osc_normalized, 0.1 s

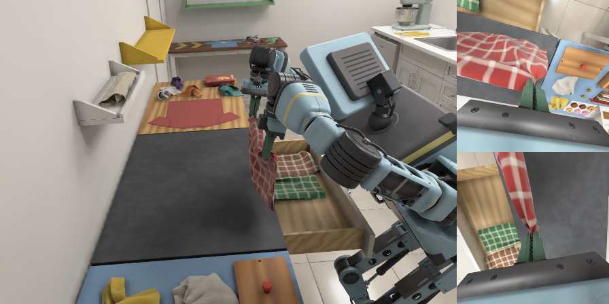R 487 -276 1090, 20 12 -97, 98 -1 20, 3. L 491 23 1086, 24 0 -97, 1 100 0, 4. Base. Camera 658 977 1600, -5 -88 -46, -100 8 -4

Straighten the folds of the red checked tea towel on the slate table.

[0.000, 0.000, 0.000, 0.000, 0.000, 0.000, 0.99, 0.000, 0.000, 0.000, 0.000, 0.000, 0.000, 1.00, 0.000, 0.000, 0.000]
